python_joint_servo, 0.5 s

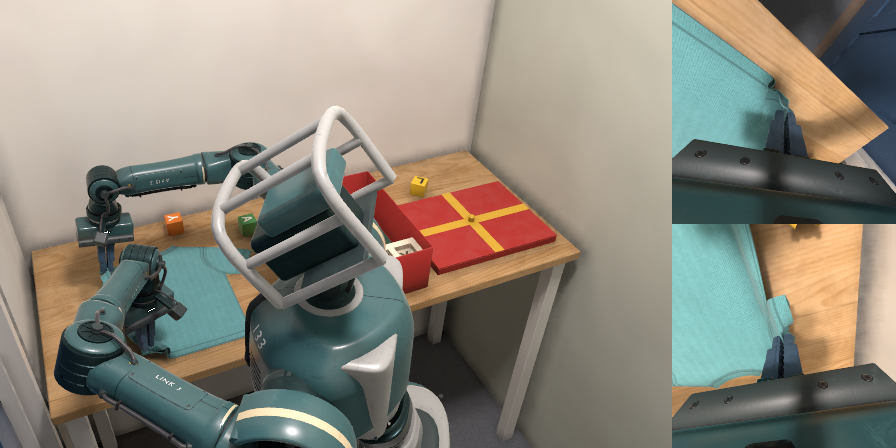R joints 91 48 -90 78 -89 82 -94, 570 -299 73, 13 9 -99, 83 54 16, 3. L joints 102 -13 -108 74 -79 77 -129, 418 -131 35, 10 6 -99, 55 83 10, 4. Torso joints 291. Base. Camera -77 695 1033, 11 -78 -61, -99 -15 2
right.servo_j([1.595, 0.843, -1.569, 1.356, -1.548, 1.436, -1.636])
right.gripper.move(0.003)
left.servo_j([1.772, -0.222, -1.882, 1.298, -1.381, 1.338, -2.254])
left.gripper.move(0.004)
torso.move(0.291)
base.move(0.000, 0.000, 0.000)

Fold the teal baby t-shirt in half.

right.servo_j([1.600, 1.053, -1.531, 1.592, -1.547, 1.384, -1.610])
right.gripper.move(0.000)
left.servo_j([1.803, -0.275, -1.878, 1.315, -1.401, 1.371, -2.319])
left.gripper.move(0.006)
